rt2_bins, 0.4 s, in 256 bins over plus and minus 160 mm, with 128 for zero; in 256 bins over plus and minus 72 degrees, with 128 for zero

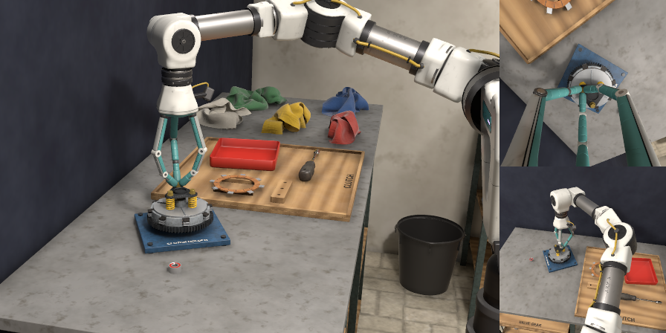R 675 -17 105, 0 0 -100, -44 90 0, 5, tips 0 -9 199, 7 4 199, -8 4 199. Base. Camera 274 1241 609, 18 -92 -34, -98 -20 2

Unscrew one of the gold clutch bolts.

0 128 128 128 128 128 215 255 128 127 128 130 129 129 126 129 129 128 128 128
